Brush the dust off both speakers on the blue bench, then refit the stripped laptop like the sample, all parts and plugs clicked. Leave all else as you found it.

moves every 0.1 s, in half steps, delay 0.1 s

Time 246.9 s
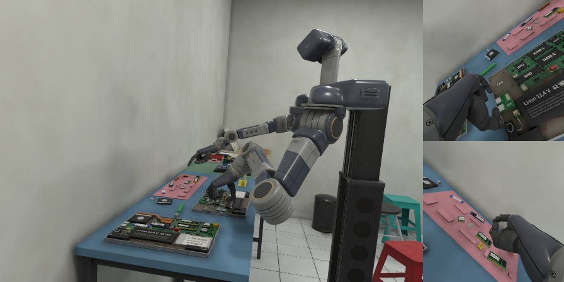C506 R485585623475596491404474489000t533578594i529610621m505540564r490538559l478537555e595526646 L515592518505599509598497479023t516480607i516427608m507456574r490460566l479461559e543561432

R422548465505474520500
R444552474504482516500
R472540485502490508500
R493524495
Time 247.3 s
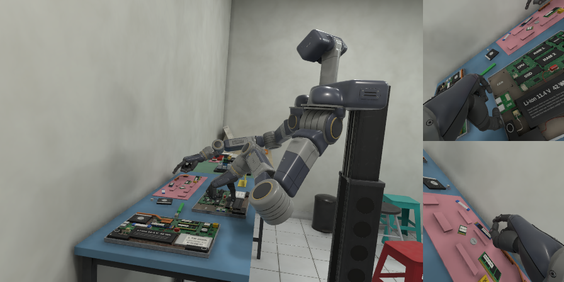C506 R469595616465593488411463472000t533578594i529610621m505540564r490538559l478537555e585546637 L515592518505599509598497479023t516480607i516427608m507456574r490460566l479461559e543561432

R502508499
R502502499
hold
hold
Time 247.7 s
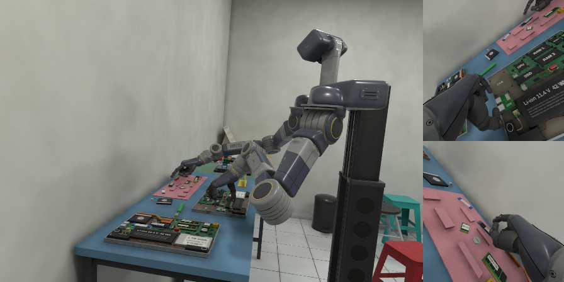C506 R469598616465593488412463471000t533578594i529610621m505540564r490538559l478537555e585547636 L515592518505599509598497479023t516480607i516427608m507456574r490460566l479461559e543561432

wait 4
R502496499
hold
R502498499
hold
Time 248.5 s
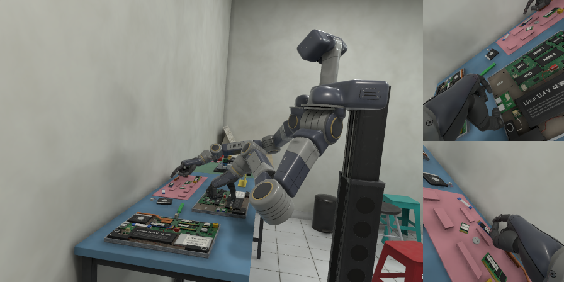C506 R469598616465593488412463471000t533578594i529610621m505540564r490538559l478537555e585547636 L515592518505599509598497479023t516480607i516427608m507456574r490460566l479461559e543561432

R502502499
R502518499501500502500
R499536498e494524483
R497540499e491524482
R500532500
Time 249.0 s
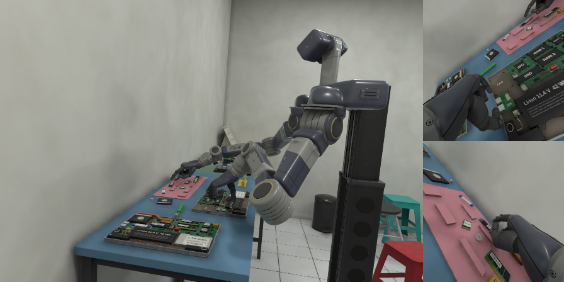C506 R468602616464593488412463471000t533578594i529610621m505540564r490538559l478537555e585550634 L515592518505599509598497479023t516480607i516427608m507456574r490460566l479461559e543561432

R502522499
R502512499
hold
hold
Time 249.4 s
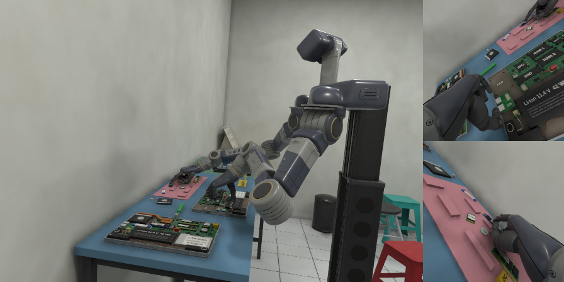C506 R468607617464593488412462471000t533578594i529611621m505540564r490538559l478537555e584554632 L515592518505599509598497479023t516480607i516427608m507456574r490460566l479461559e543561432

hold
R500502491i499498501
R500502482
R501502475i500498501
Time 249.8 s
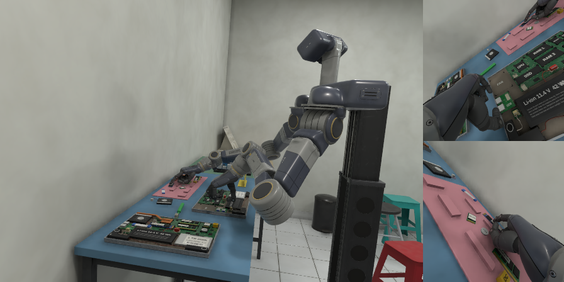C506 R468607616464592488412462471000t533578594i528611621m505540564r490538559l478537555e584554631 L515592518505599509598497479023t516480607i516427608m507456574r490460566l479461559e543561432

R502502472i501497501
R502500472
R502500472
R501500475i502496501
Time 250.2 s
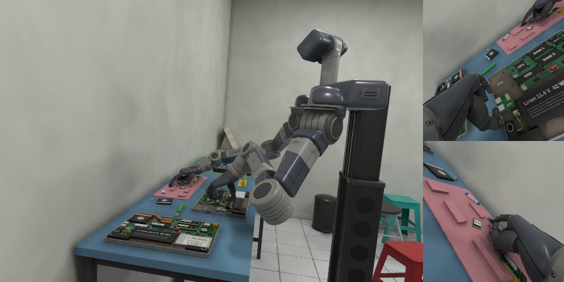C506 R468607611464592488412462472000t533578594i528611621m505540564r490538559l478537555e584553632 L515592518505599509598497479023t516480607i516427608m507456574r490460566l479461559e543561432

R500498478e491486505
R501482484e491474513
R502466490e494466519
R502458499i500500501e497466520
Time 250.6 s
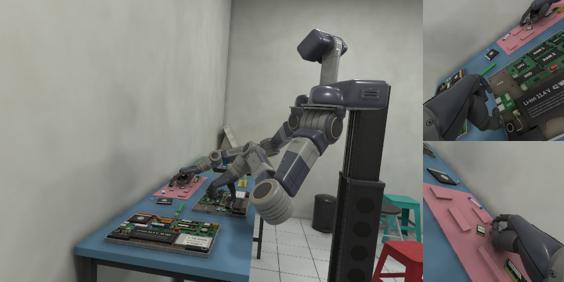C506 R468605607464593488412462471000t533578594i529608622m505540564r490538559l478537555e583550633 L515592518505599509598497479023t516480607i516427608m507456574r490460566l479461559e543561432

R502462499i500502500e496470515 Le496496500
R502478499e497482508
R502490499i499501499
hold
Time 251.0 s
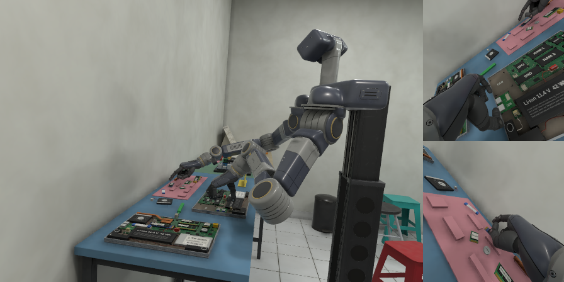C506 R468599607464593488412463471000t533578594i529609622m505540564r490538559l478537555e583544637 L515592518505599509598497479023t516480607i516427608m507456574r490460566l479461559e543561431

hold
hold
R502478499
R502460499
R502462499
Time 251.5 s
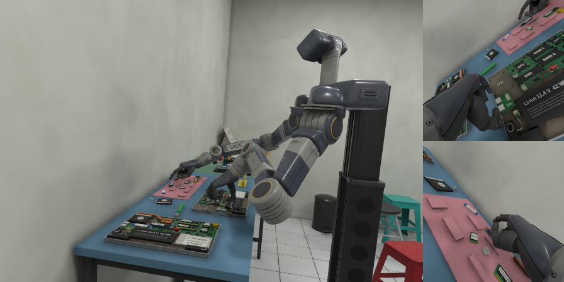C506 R468596608464593488412462471000t533578594i528610621m505540564r490538559l478537555e583541638 L515592518505599509598497479023t516480607i516427608m507456574r490460566l479461559e543561431

R503474496
R501486497
hold
hold
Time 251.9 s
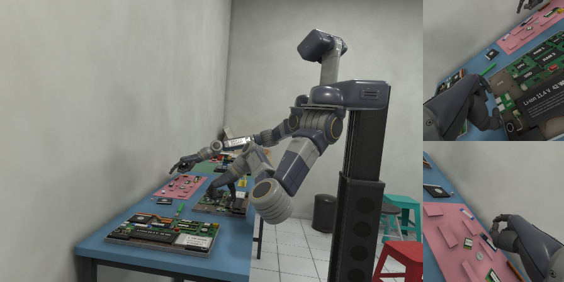C506 R468591607464593488412463471000t533578594i528610621m505540564r490538559l478537555e583538639 L515592518505599509598497479023t516480607i516427608m507456574r490460566l479461559e543561431

hold
R504498498t500498502
Rt498484516i496499501m500500501
Rt493457530i491498502m501501505r500500502l500501500
Rt489430528i490497502m501502507r500501505l500501502
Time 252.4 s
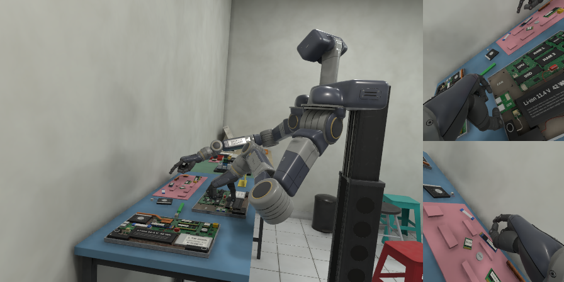C506 R468591607464593488412463471000t533575599i528610621m505540564r490538559l478537555e583538640 L515592518505599509598497479023t516480607i516427608m507456574r490460566l479461559e543561431

Rt485428513i491496501m501501506l501501502
Rt488449500i495497501m500502505l501500502
Rt492474496r500501502l501500502
hold
